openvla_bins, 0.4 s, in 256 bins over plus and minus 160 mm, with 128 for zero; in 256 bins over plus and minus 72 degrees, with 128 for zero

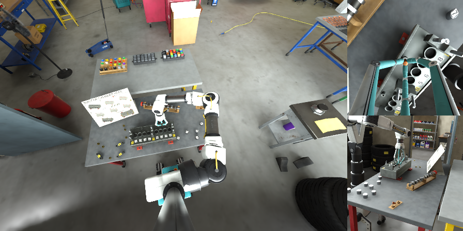R -110 79 1081, 0 46 89, 18 87 -45, 10, tips 0 -11 199, 10 6 199, -10 6 199. Base. Camera 1135, 0 -46 -89

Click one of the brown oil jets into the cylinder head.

128 131 134 128 128 128 0 128 128 128 128 128 128 128 128 128 128 128 128
